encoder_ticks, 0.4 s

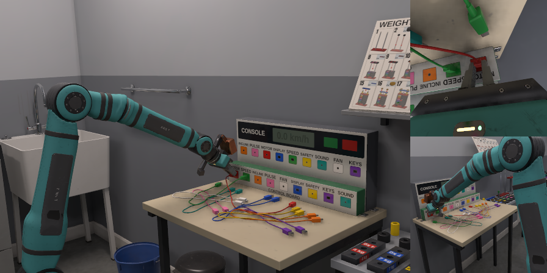R joints -14 10 108 7 15 -9, 855 200 52, 71 20 -67, -28 96 0, 15. Camera 66 -1405 531, 38 91 -18, 92 -39 -4
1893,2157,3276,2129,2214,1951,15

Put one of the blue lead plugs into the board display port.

1894,2153,3278,2129,2217,1950,27
